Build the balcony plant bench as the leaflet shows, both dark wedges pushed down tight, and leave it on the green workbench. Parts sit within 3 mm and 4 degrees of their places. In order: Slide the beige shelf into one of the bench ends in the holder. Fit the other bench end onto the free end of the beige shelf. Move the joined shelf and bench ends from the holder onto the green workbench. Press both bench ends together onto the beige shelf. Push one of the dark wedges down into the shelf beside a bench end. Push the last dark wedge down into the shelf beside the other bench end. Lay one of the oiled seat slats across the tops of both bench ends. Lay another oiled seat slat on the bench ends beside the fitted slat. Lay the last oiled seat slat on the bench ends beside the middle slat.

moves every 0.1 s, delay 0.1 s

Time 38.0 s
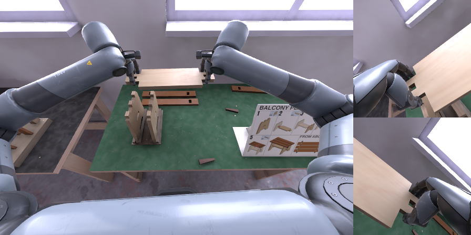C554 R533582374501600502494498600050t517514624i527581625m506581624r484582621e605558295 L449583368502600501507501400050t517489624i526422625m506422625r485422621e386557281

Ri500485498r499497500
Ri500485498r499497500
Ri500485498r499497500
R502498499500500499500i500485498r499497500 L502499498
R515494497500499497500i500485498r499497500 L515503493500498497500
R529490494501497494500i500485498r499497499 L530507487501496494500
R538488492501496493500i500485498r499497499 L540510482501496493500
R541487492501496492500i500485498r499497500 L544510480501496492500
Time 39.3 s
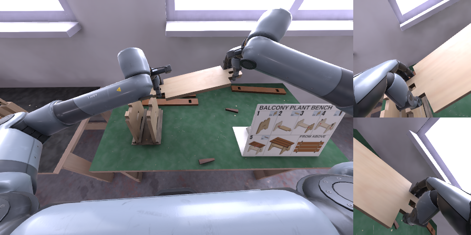C554 R563574369522597506484498599050t517514624i527581625m506581624r484582621e619545276 L482593355522598504518500402050t516489624i526422625m506422625r485421621e398572289

R525521494501498494500i500485498r499497500 L531537488501497494500e515525500
R516532496500499496500i500485498r499497500 L520543492500498496500e510524495
R508539499500499498500i500485498r499497500 L511545496500499497500e505521491
R504542499i500485498r499497500 L505546498e503518490
R503543499i500485498r499497500 L504546498500499499500e504518490
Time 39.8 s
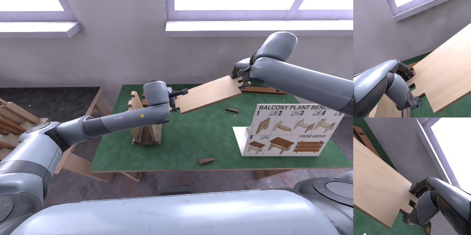C554 R574589367529595507480499598050t517514624i527581625m506581624r484581621e622546269 L495615351529595506521500402050t516489624i526422625m506422625r485421621e403583287

R503543498500500499500i500485498r499497500 L504545497e505518490
R503543498500499499500i500485498r499497500 L504545497500499499500e506518490
R503542499i500485498r499497500 L504544498e506517490
R502542499i500485498r499497500 L503544499501499499500e507516491
R502539499i500485498r499497500 L502540499e507514492
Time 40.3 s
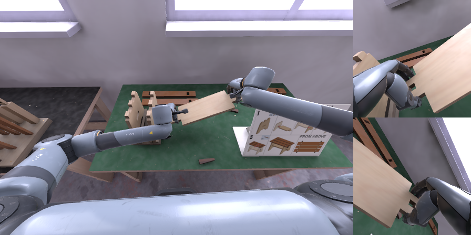C554 R576613367531595507479499598050t517514624i527581625m506581624r484581621e622557269 L497639350530595506522499402050t516489624i526422625m506422625r485421621e407592282

R501533499i500485498r499497499 L501534499e507511493
R500526499500500499500i500485498r499497499 L500527499
R499519499i500485498m500488497r499497500 L499519500
R499514499i500485498r499497500 L499514499
R500511499i500485498r499497500 L500511499t504475496i500512498m500508498r499503500
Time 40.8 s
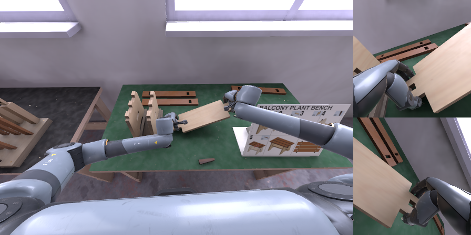C554 R576629367532595507479500598050t517514624i527581625m506581624r484581621e620565269 L498656349531595507522500403050t516489624i526422625m506422625r485421621e410597279

R500505499i500485498r499497500 L500506500t501492500i500504500m500503500r500501500
Ri500485498r499497500 Lt500501500i500499500m500499500r500499500
R499499500i500485498r499497500 Lt500501500i500499500
Ri500485498r499497500 Lt500501500i500498500m500498500r500498500
Ri500485498r499497500 Lt500501500i500498500m500497500r500497500
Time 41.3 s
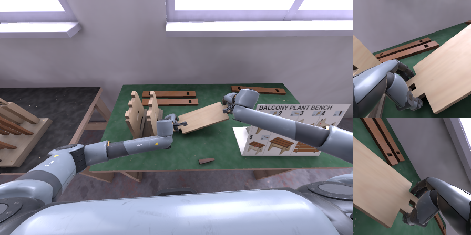C554 R576632367532595507479500598050t517514624i527580625m506581624r484581621e620566269 L498658350531595507523500403054t516492624i526421625m506420625r484420621e410598278

Ri500485498r499497500 Lt500504500i501494500m500495500r499494500
Ri500485498r499497499 Lt501507500i501490500m500491500r499490500
Ri500485498r499497499 Lt501505500r499493500
Ri500485498r499497500 Lt500502500
Ri500485498r499497500 L500497499i500498500m500497500r500498500
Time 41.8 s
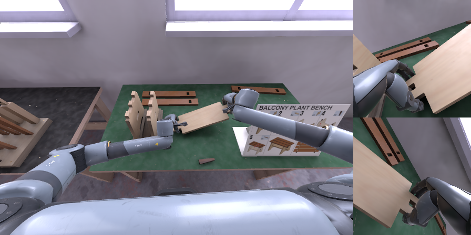C554 R576632367532595507479500598050t517514624i527580625m506581624r484581621e620566269 L498658350531595507523500403070t517498624i527411625m506411625r484410621e410598278

Ri500485498r499497500 L500487499r500499500
R500498499501500500500i500485498r499497500 L500476500t500498500i500502500m500503500r500503500
Ri500485498r499497500 L500471500t500496500i500503500m500505500r500505500e493489507
R500499500i500485498r498497500 L499468499t500496500i500503500e493487509
Ri500485498r498497500 L499462500t500496500i500504500m500503500r500503500
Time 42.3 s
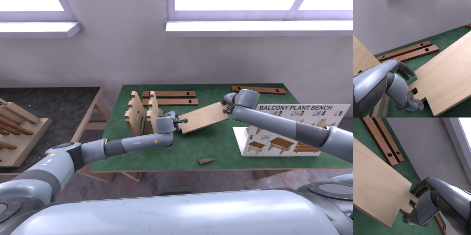C554 R576631367531595508479499598050t517514624i527580625m506581624r484581621e620566269 L498648350531595507523500403066t517495624i527412625m506413625r484413621e408594281

Ri500485498r498497500 L500456500t500494500
Ri500485498r498497499 L501453499t500499500i500501500
Ri500485498r498497499 L501452499t500495500i500502500m500502500e496483512
Ri500485498r498497500 L500452499t500501500i500500499m500500499e496481513
Rt502531493i500485498r498497500 L500452499m500499500e498482513
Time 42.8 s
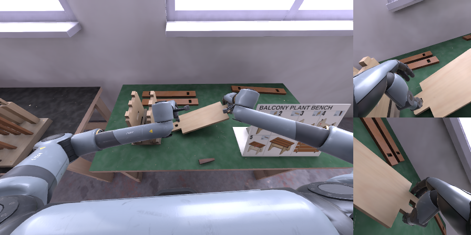C554 R576632367531595508479499598050t517514624i527580625m506581624r484581621e620566269 L498623350531595508523500403057t517489624i527416625m506416625r484415621e405586286

Ri500485498r498497500 L500454499499501500500i500499500m500499500
Ri500485498r498497500 L500457499
Ri500485498r498497500 L500464499
Ri500485498r498497500 L500472500
Ri500485498r498497500 L500484500
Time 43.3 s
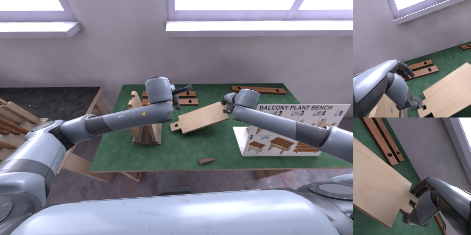C554 R576631367531595508479499598050t517514624i527581625m506581624r484581621e620566269 L498601349531595507522499402060t517491624i527415625m506415625r484415621e406579291

Ri500485498r498497500
Ri500485498r498497500
Ri500485498r498497500
Ri500485498r498497499
Ri500485498r498497499
Ri500485498r498497500
Ri500485498r498497500 L501500499501501501500
Ri500485498r498497500 L503501498501504503500
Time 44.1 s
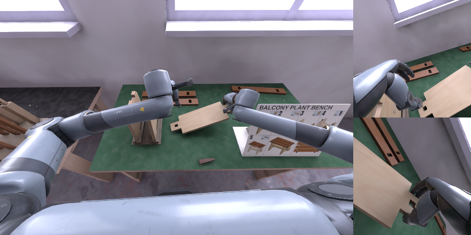C554 R576631367531595508479499598050t517514624i527580625m506581624r484581621e620566269 L498599349531595507522500402060t517491624i527415625m506415625r484415621e406579292

Ri500485498r498497500 L506503497501507506500
Ri500485498r498497500 L509504496502511508500
Ri500485498r498497500 L512506494502516511500e508496507
Ri500485498r498497500 L515507493503520515500e511496509
Ri500485498r498497500 L517509492504523518500e514495510
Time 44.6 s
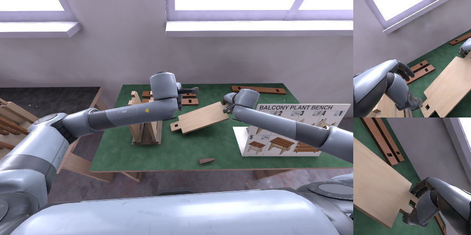C554 R576631367532595508479499598050t517514624i527581625m506581624r484581621e620566269 L503602347514599504496505400060t517491624i527415625m506415625r484415621e410576295

Ri500485498r498497500 L518510491505526520500e515493511
Ri500485498r498497500 L518511490506529522500e516491512
Ri500485498r498497499 L518511491507531525500e518490513
Ri500485498r498497499 L518511491508534527500e520491512
Ri500485498r498497500 L517511492509535529500e520489512
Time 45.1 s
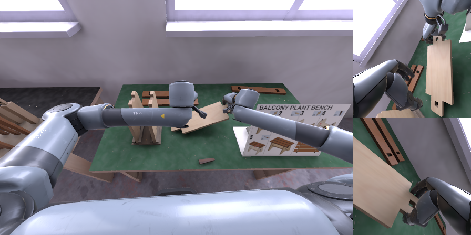C554 R576632367532595508479499598050t517514624i527580625m506581624r484581621e620566269 L511608343476595519442501419060t517491624i527415625m506415625r484415621e419572302

Ri500485498r498497500 L516511493510537531500e522487512
Ri500485498r498497500 L516510495510538533500e522486511
Ri500485498r498497500 L515509496511538534500e523485510
Rt501530493i500485498r498497500 L514508498511537534500e523485509
Ri500485498r498497500 L513508499512536535500e523485508
